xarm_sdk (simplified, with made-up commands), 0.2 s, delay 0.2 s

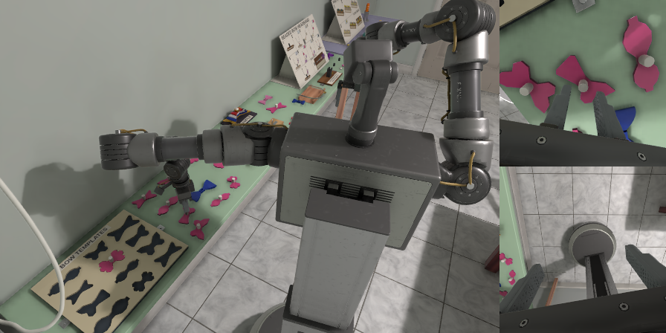R 456 11 1310, 0 0 -100, 0 -100 0, 110. L 115 564 961, 0 -1 -100, 78 63 -1, 32. Base. Camera -660 65 1953, 72 22 -66, 29 -96 0
right.set_servo_cartesian([456.1, 10.6, 1309.9, 180.0, 0.0, 0.0])
right.set_gripper_position(850)
left.set_servo_cartesian([115.5, 563.8, 961.5, -179.7, 0.2, 128.8])
left.set_gripper_position(244)
base.move(0.0, 0.0, 0.0)

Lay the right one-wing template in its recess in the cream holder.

right.set_servo_cartesian([456.5, 10.8, 1309.7, 180.0, 0.0, 0.0])
left.set_servo_cartesian([116.0, 564.6, 948.7, -179.7, 0.2, 128.8])
